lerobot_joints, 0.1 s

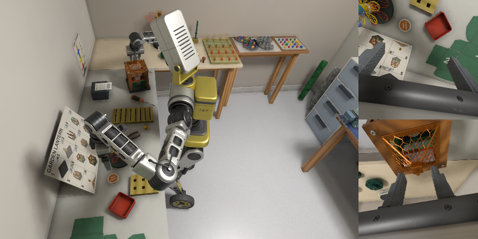R joints 97 79 -85 118 72 -106 100, 391 -426 1054, 17 -39 -91, 91 40 0, 44. L joints 146 80 -118 109 -72 112 -131, 335 396 1140, 0 0 -100, -33 94 0, 110. Torso joints 427. Base. Camera 54 853 1925, 0 -65 -76, -100 -6 5
{"right_j1.pos": 96.8, "right_j2.pos": 79.1, "right_j3.pos": -84.6, "right_j4.pos": 118.2, "right_j5.pos": 71.8, "right_j6.pos": -105.9, "right_j7.pos": 100.2, "right_grip.pos": 40, "left_j1.pos": 146.2, "left_j2.pos": 80.0, "left_j3.pos": -118.4, "left_j4.pos": 108.8, "left_j5.pos": -72.1, "left_j6.pos": 112.4, "left_j7.pos": -130.6, "left_grip.pos": 100, "t1.pos": 426.7, "forward.pos": 0.0, "left.pos": 0.0, "turn_left.pos": 0.0}

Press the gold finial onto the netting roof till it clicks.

{"right_j1.pos": 96.1, "right_j2.pos": 76.8, "right_j3.pos": -82.9, "right_j4.pos": 123.6, "right_j5.pos": 76.7, "right_j6.pos": -106.8, "right_j7.pos": 105.3, "right_grip.pos": 40, "left_j1.pos": 146.2, "left_j2.pos": 80.0, "left_j3.pos": -118.4, "left_j4.pos": 108.8, "left_j5.pos": -72.1, "left_j6.pos": 112.3, "left_j7.pos": -130.5, "left_grip.pos": 100, "t1.pos": 426.6, "forward.pos": 0.0, "left.pos": 0.0, "turn_left.pos": 0.0}
